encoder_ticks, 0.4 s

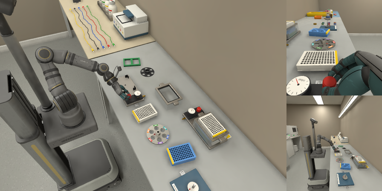R joints -105 53 -93 137 -3 37 143, 406 -43 917, 65 -24 -72, -35 -94 0, 19, tips 12 24 104, 18 55 105, 4 55 105. Torso joints 475. Base. Camera 117 -798 1820, 30 59 -75, 89 -45 1
855,2651,990,3607,2019,2466,3673,19,12,24,104,18,55,105,4,55,105,475,0,0,2048

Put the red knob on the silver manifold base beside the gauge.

878,2649,1015,3595,2022,2475,3669,4,13,37,100,17,47,102,4,50,103,475,0,0,2048
